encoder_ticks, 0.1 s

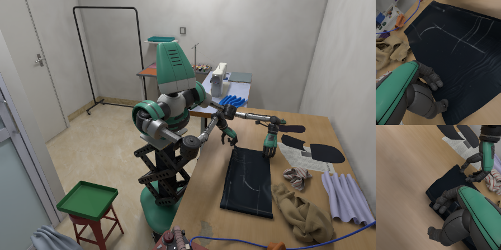R joints 85 2 -88 104 49 -82 66, 361 185 861, -11 -7 -99, 81 58 -13, 36, tips 15 21 124, 24 72 125, 6 72 125, -10 40 66, -21 39 60. L joints 57 36 -27 66 80 -89 -68, 588 265 823, 0 0 -100, -22 98 0, 26, tips 15 -26 124, 21 -67 125, 4 -68 125, -13 -63 122, -28 -66 110. Torso joints 207. Base. Camera 904 -956 1731, -52 69 -51, 80 60 -1
3014,2071,1047,3232,2605,1112,2804,36,15,21,124,24,72,125,6,72,125,-10,40,66,-21,39,60,2693,2460,1736,2800,2959,1039,1270,26,15,-26,124,21,-67,125,4,-68,125,-13,-63,122,-28,-66,110,207,0,0,2048

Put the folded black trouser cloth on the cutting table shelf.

3024,2165,1062,3321,2594,1115,2807,36,15,21,124,24,72,125,6,72,125,-10,40,66,-21,39,60,2689,2473,1747,2838,2960,1036,1316,35,15,-21,124,21,-72,125,4,-72,125,-13,-73,122,-28,-75,110,207,0,0,2048
